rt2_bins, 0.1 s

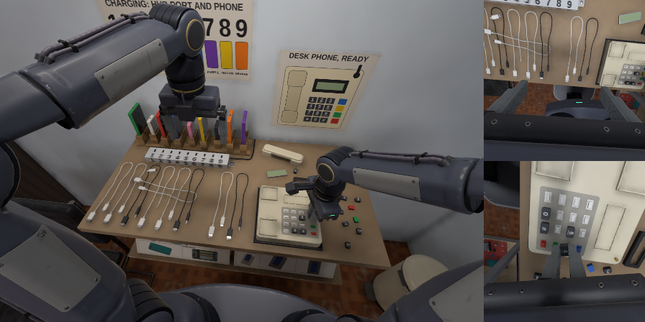R 368 -160 938, 0 0 -100, 97 25 0, 12. L 417 156 1167, 0 0 -100, 0 -100 0, 110. Base. Camera 50 9 1511, 66 8 -75, 12 -99 0

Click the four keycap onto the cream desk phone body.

0 130 143 126 127 128 115 255 128 128 128 128 128 128 0 128 128 128
